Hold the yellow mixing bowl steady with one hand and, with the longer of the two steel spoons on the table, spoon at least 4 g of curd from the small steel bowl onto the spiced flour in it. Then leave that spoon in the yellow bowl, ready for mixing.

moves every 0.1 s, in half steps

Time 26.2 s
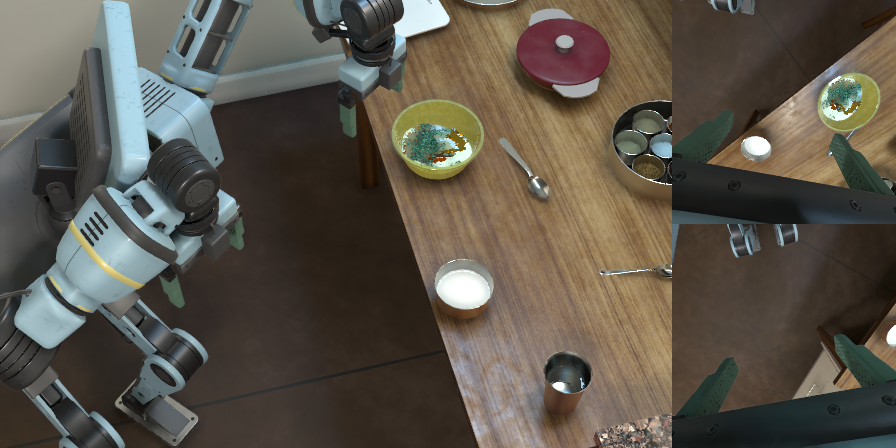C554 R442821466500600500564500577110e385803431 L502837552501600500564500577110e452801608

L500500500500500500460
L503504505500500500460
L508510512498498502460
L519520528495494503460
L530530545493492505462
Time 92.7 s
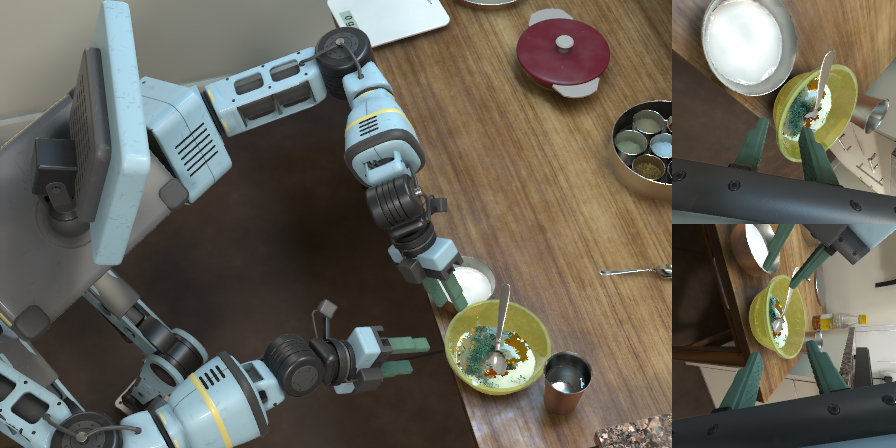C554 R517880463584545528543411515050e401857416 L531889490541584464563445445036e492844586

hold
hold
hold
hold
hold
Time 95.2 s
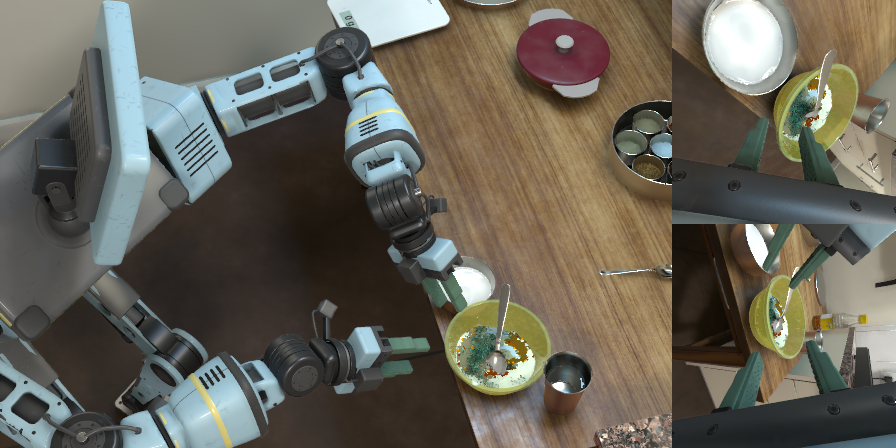C554 R517880463584545528543411515050e401857416 L531889490541584464563446445036e492844586

hold
hold
L503508496
L505516493
L510524490
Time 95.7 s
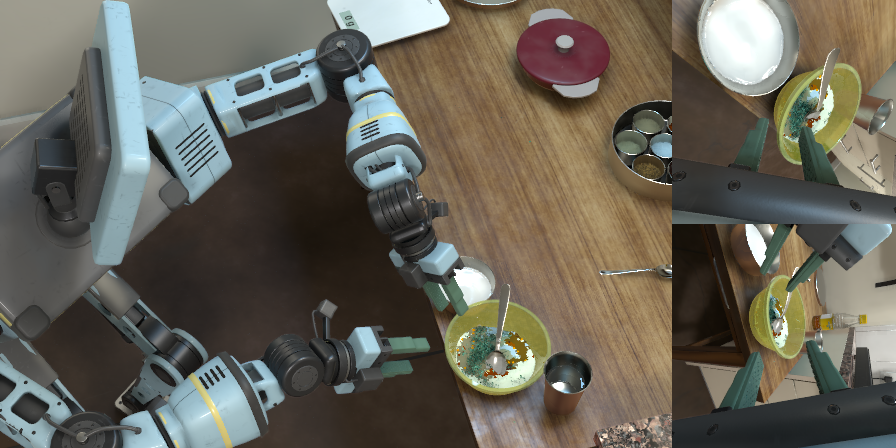C554 R517880463584545528543411515050e401857416 L532891489541584464563446445036e492844585

L513528486
L513528486
L513526488
L512522492
L507516493
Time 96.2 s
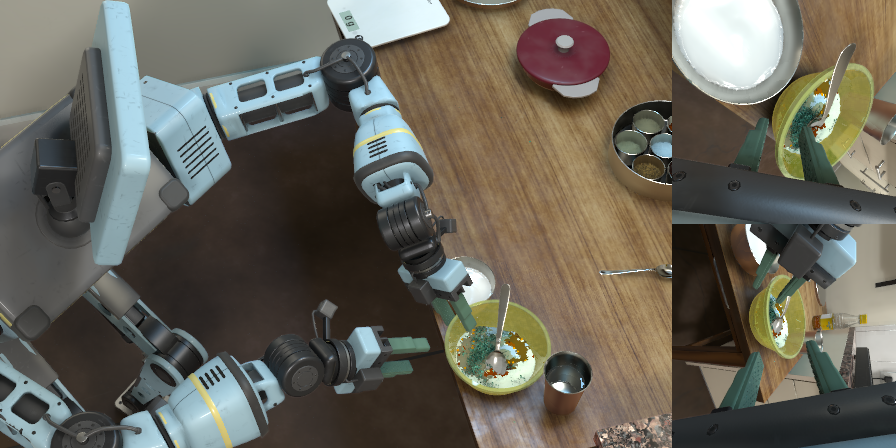C554 R517880463584546528543411515050e401857416 L535898486541584464563446445036e494846581

L505510497
hold
hold
L498498500500500498493
hold
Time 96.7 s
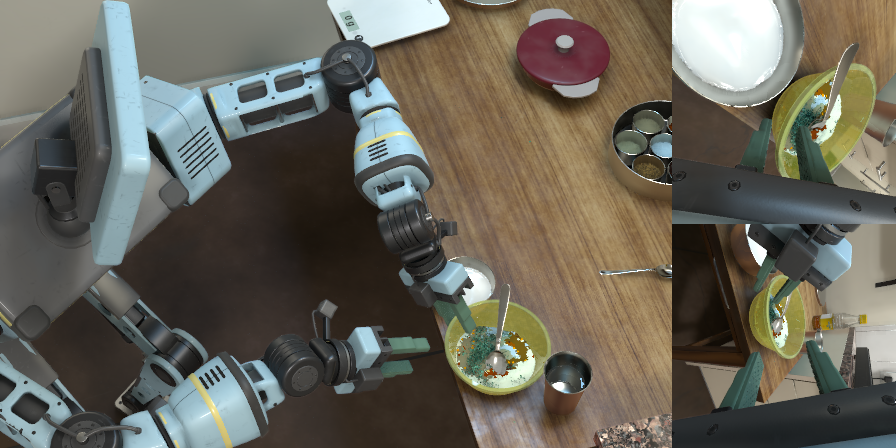C554 R517880463584545528543411515050e401857416 L535899486541584464563445445029e494846581

L500500500500500500493
hold
L500500500500500500493
hold
L500500500500500500494
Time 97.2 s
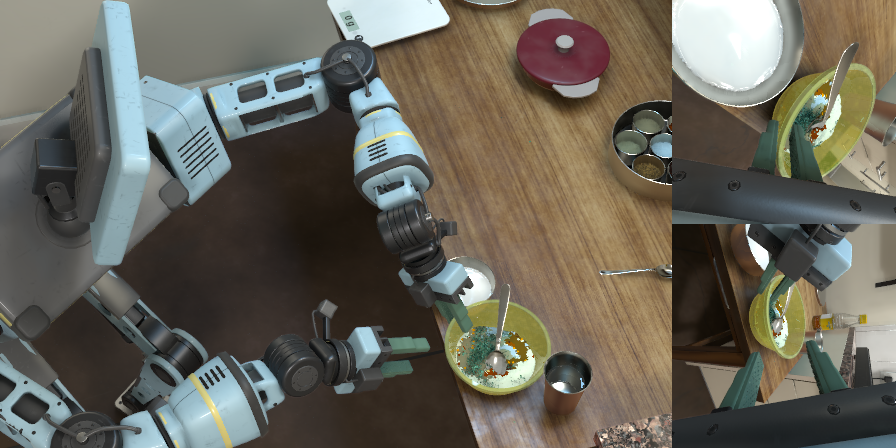C554 R517880463584545528543411515050e401857416 L535899486541584464563445445011e494846581

hold
L500500500500500500496
hold
hold
hold
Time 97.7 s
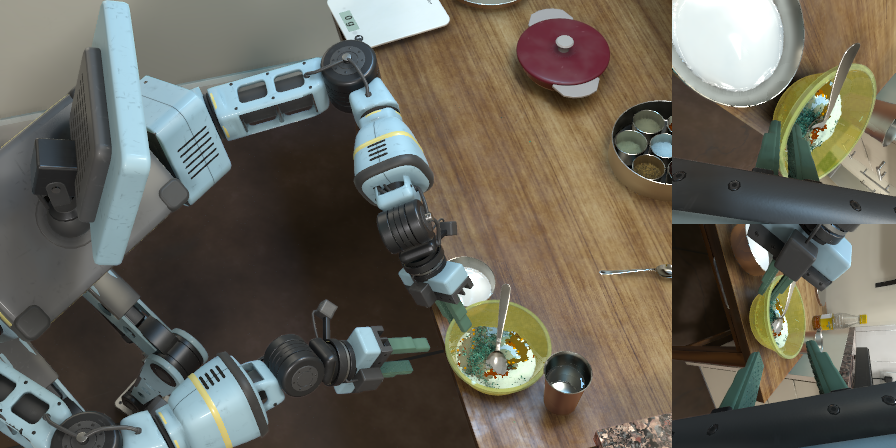C554 R517880463584545528543411515050e401857416 L535899486541584464563445445010e494846581

hold
hold
L500498498
hold
hold
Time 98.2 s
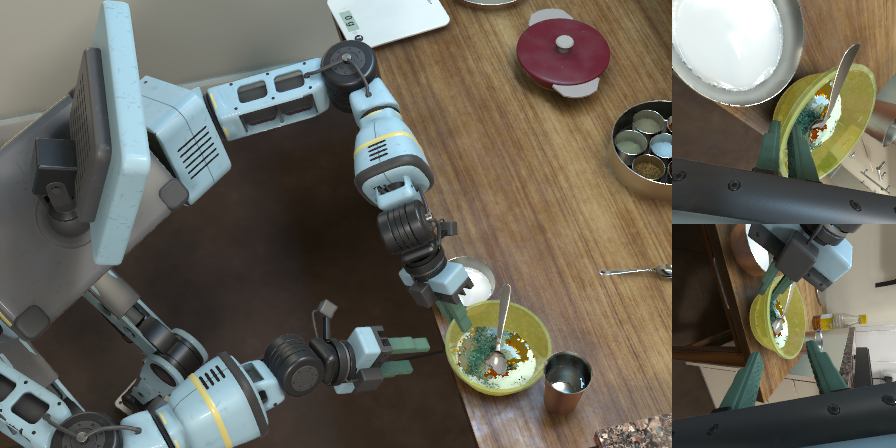C554 R517880463584545528543411515050e401857416 L535899486541584464563446445010e494846581

hold
L495490503
L491476506
L490454508
L492436511498500500500
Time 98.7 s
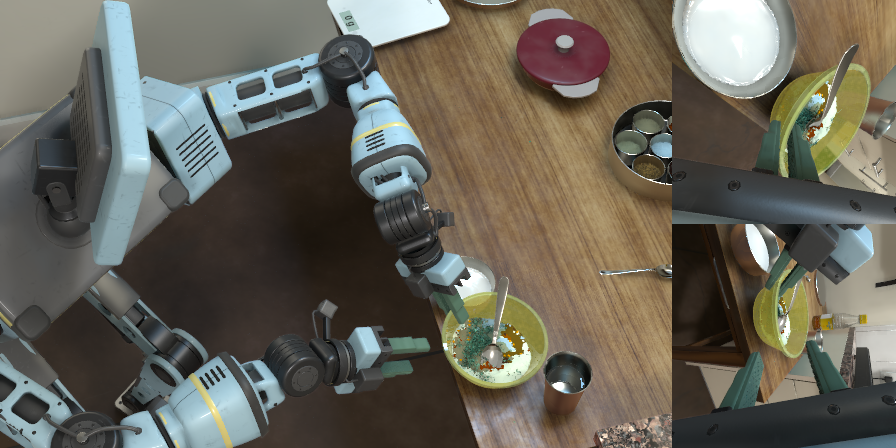C554 R517880463584546528543411515050e401857416 L534892487541584464563446444010e493844582

L492430521e491488523
L494436529
L498454528
L498470522
L498486512
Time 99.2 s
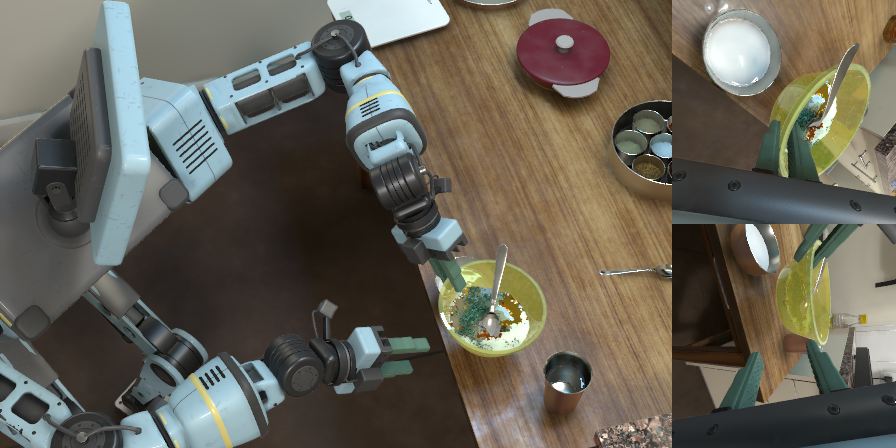C554 R517880463584545528543411515050e401857416 L532879493541584464563446445010e491841588

hold
hold
hold
hold
hold
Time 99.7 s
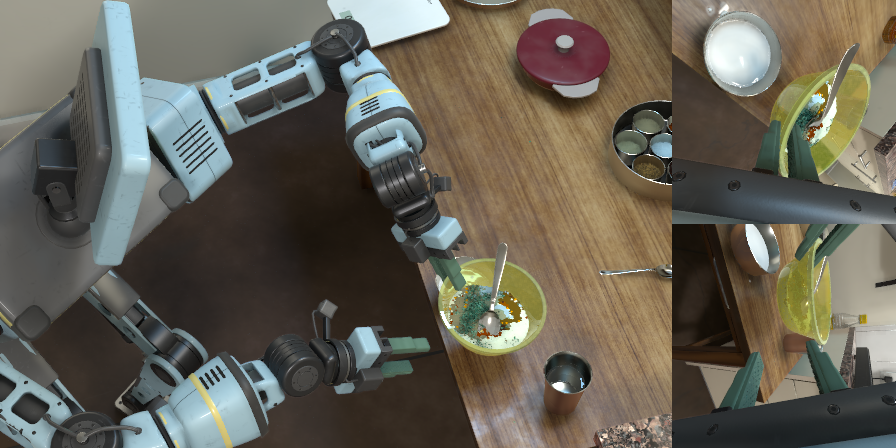C554 R517880463584546528543411515050e401857416 L532879494541584464563446445010e491841588

hold
hold
hold
hold
hold
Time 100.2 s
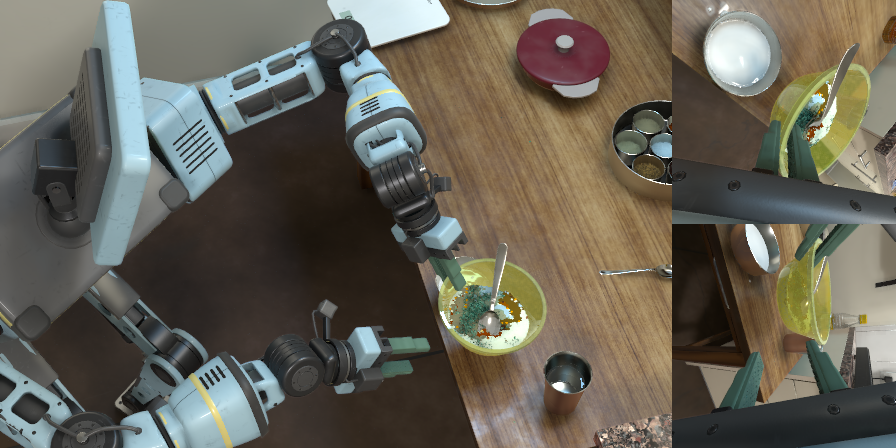C554 R517880463584546528543411515050e401857416 L532879493541584464563446445010e491841588

hold
hold
hold
hold
hold
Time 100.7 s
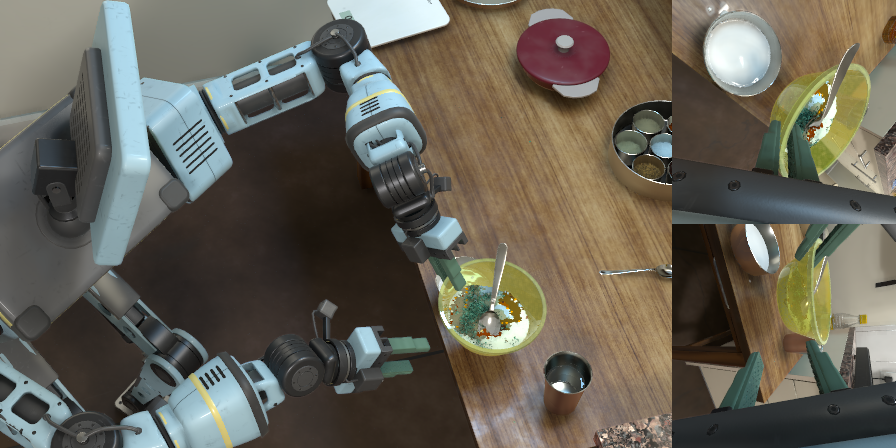C554 R517880463584546528543411515050e401857416 L532879493541584464563446445010e491841588

hold
hold
hold
hold
hold
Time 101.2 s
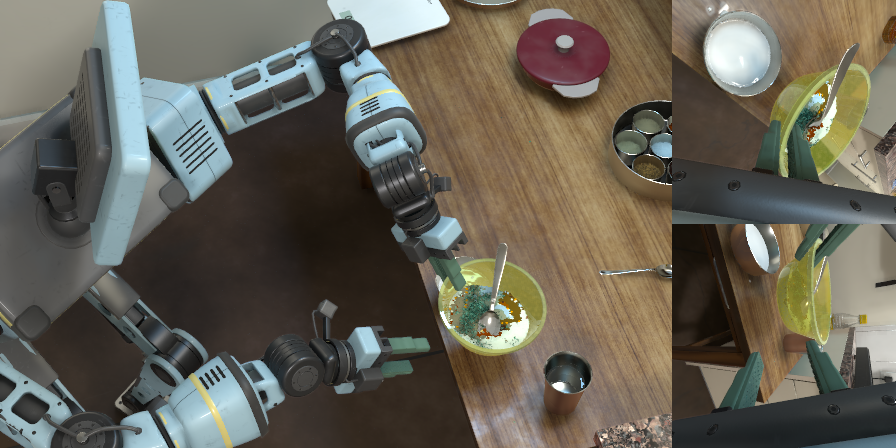C554 R517880463584546528543411515050e401857416 L532879493541584464563446445010e491841588

hold
hold
hold
hold
hold
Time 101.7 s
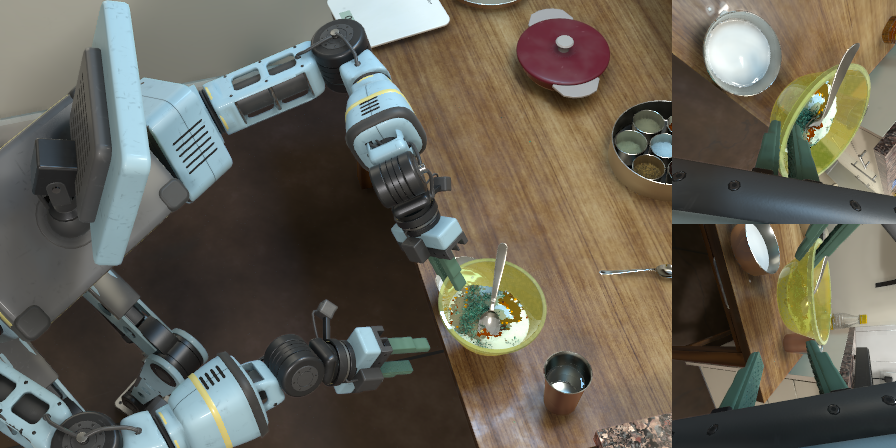C554 R517880463584546528543411515050e401857416 L532879493541584464563445445010e491841588

hold
hold
hold
hold
hold
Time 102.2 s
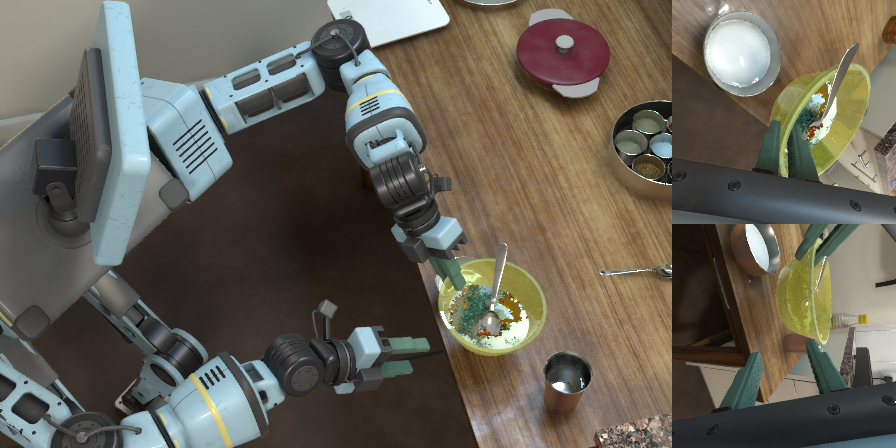C554 R517880463584546528543411515050e401857416 L532879493541584464563446445010e491841588

hold
hold
L500498512
L496500530
L493500556
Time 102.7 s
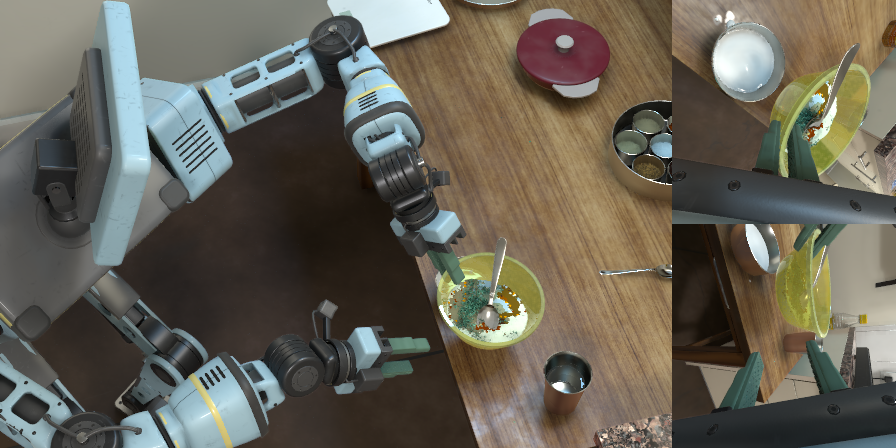C554 R517880463584546528543411515050e401857416 L532879498541584464563445445010e490842591

L491498578498500498500
L487500593
L486500601498500500500
L486500601498500500500
L488500602
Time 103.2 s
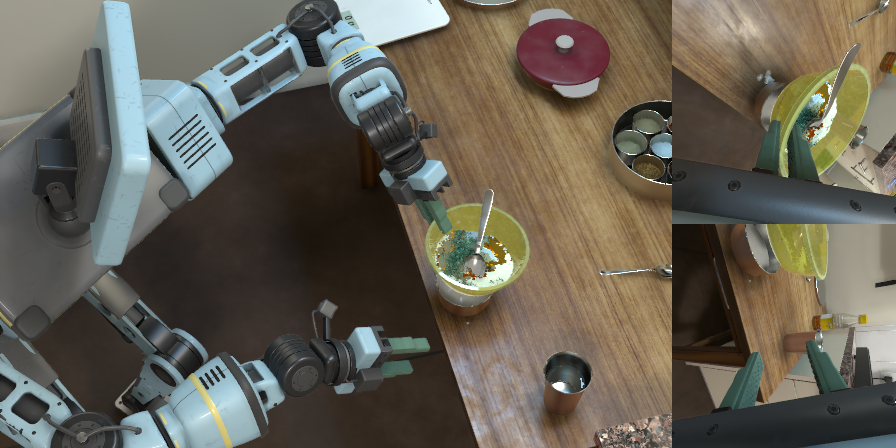C554 R517880463584545528543411515050e401857416 L529879524542583463562444445010e479850613

L488500602
L488502602498500498500
L486504603
L486506601498500500500e435550550
Re500492500 L486512601
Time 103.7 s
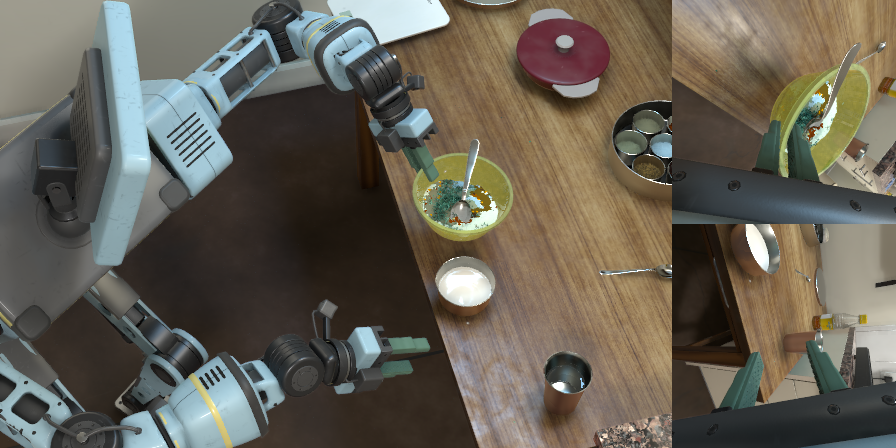C554 R517880463584546528543411515050e401857416 L526880553543582462561443446010e462865630

L488520602
L488524600
L487528597
L487532595
L487532595500500500500
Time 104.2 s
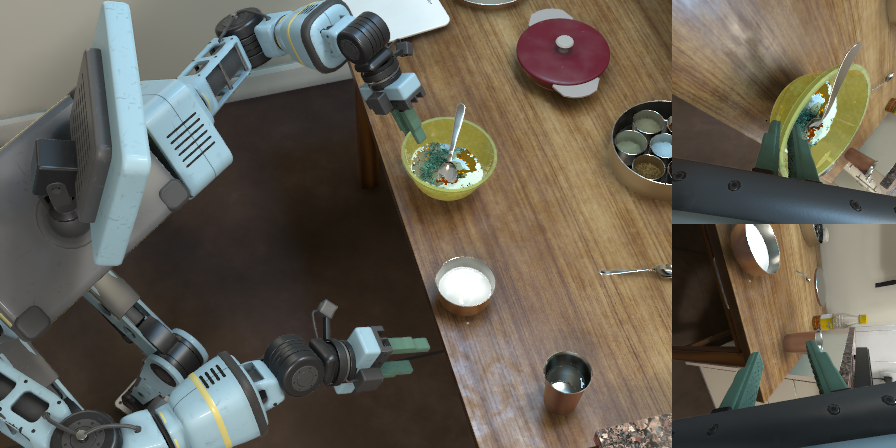C554 R517880463584545528543411515050e401856416 L523887580543582462561442446010e443878638

L488532591
L489532584498500500500
L492534562
L494532540500500500500
L496528522
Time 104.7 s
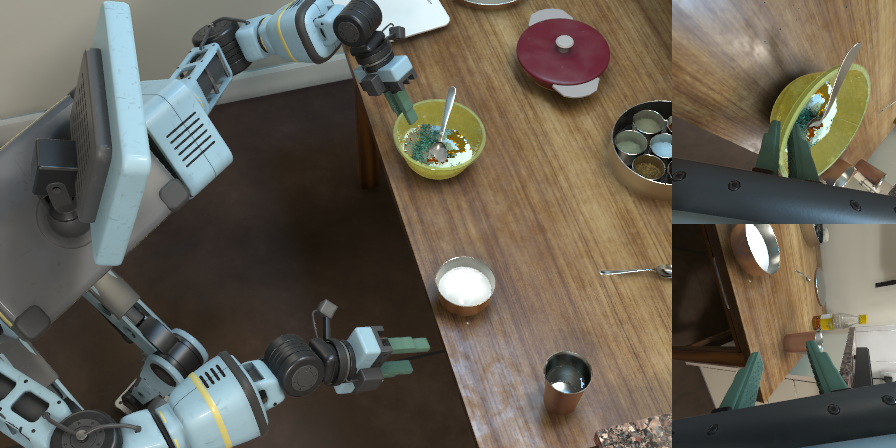C554 R517880463584545528543411515050e401856416 L521896598543582462561442446010e431886639

L498520512e487500502
hold
L502508502
hold
L502506500
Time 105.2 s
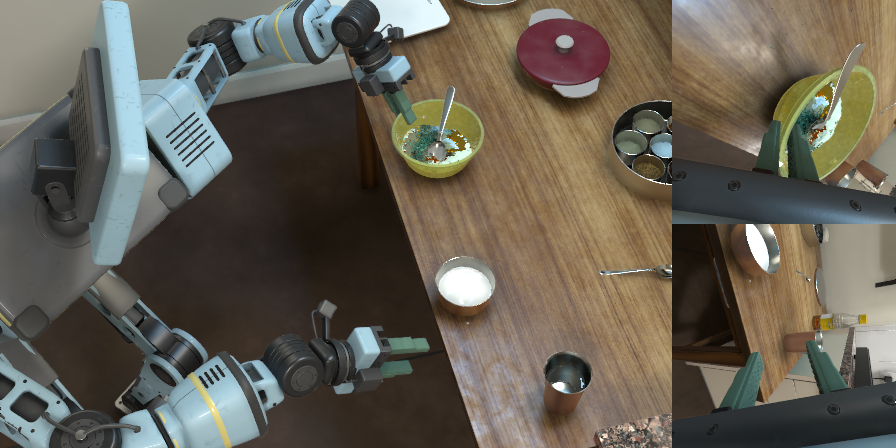C554 R517880463585545528543411515050e401856416 L520897599544581461561442446010e429886640

L502506498502500502524
hold
hold
hold
hold
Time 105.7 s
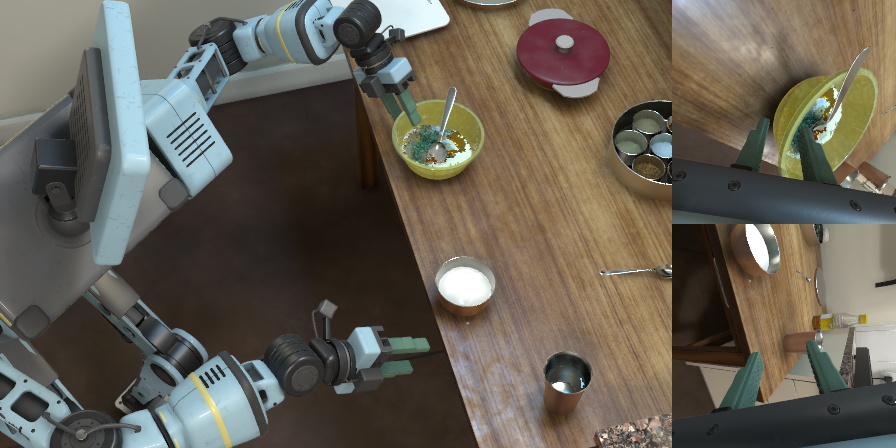C554 R517880463584545528543411515050e401856416 L521898599543582462561443446034e429886640

L497494504
L493486507
L485474511
L480462516
L478454520
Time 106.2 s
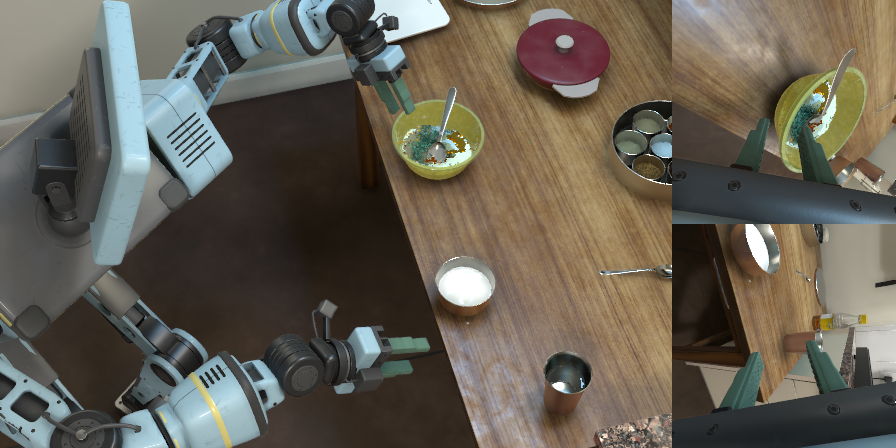C554 R517880463584545528543411515050e401856416 L517891602543582462561443446034e428885640

L478446520500500500516
L482442517
L487442512
L493454507
L495472503
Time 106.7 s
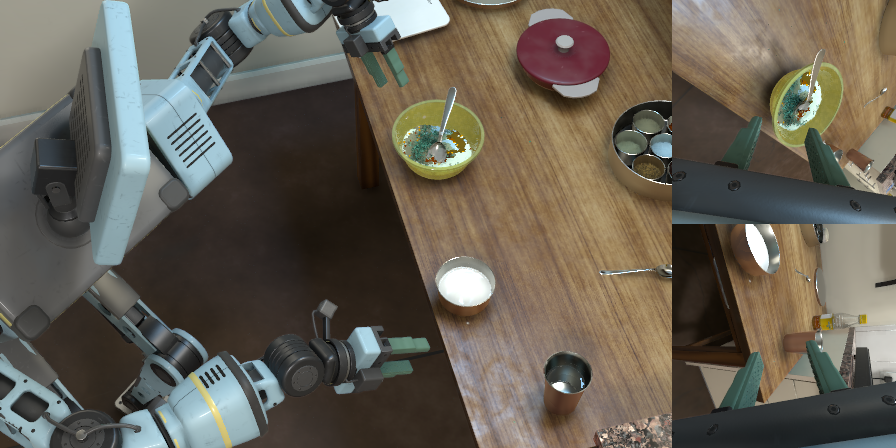C554 R517880463584545528543411515050e401856416 L513877605543582462561443446050e431882641

L497486504
L500496502
hold
hold
hold
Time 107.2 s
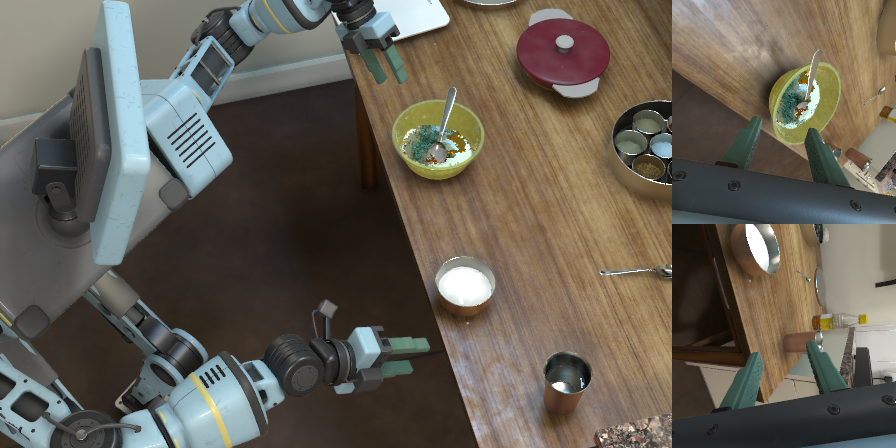C554 R517880463584545528543411515050e401856416 L513876605543582462561443446050e432882641

hold
hold
hold
hold
hold
